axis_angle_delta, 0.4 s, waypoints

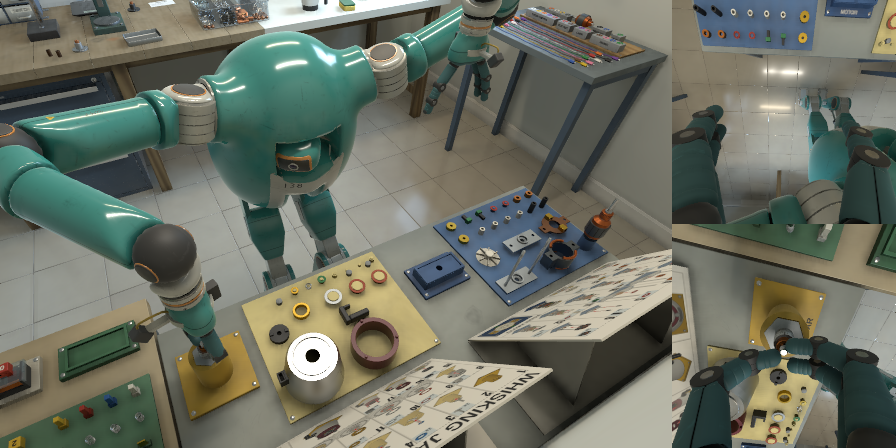R 485 -340 104, -1 -1 -100, -96 -27 1, 4, tips 0 -11 130, 12 10 130, -12 10 131. L 259 314 274, 0 0 -100, 0 -100 0, 126, tips 0 75 145, 12 -74 147, -12 -74 147. Base. Camera 849 -295 709, -61 32 -72, 46 89 1

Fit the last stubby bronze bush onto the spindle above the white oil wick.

right position: -0.1 0.0 -2.1; gripper: 0.5; thumb: 0.0 0.0 0.0; index: 0.0 0.0 0.1; middle: 0.0 0.0 0.0
left position: 0.0 0.0 0.0
base: 0.0 0.0 0.0
